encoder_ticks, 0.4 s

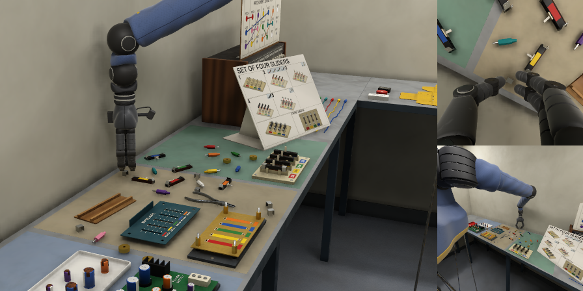R joints 80 44 -110 59 -63 7 21, 878 -553 893, -1 1 -100, 6 100 1, 18, tips 0 -21 177, 15 20 179, -15 19 178. Torso joints 925. Base. Camera 902 998 1465, -18 -93 -32, -98 18 2
2958,2546,798,2715,1328,2132,2290,18,0,-21,177,15,20,179,-15,19,178,925,0,0,2048

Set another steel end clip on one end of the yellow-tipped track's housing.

2956,2546,798,2715,1330,2131,2289,19,0,-21,177,15,20,179,-15,19,178,925,0,0,2048
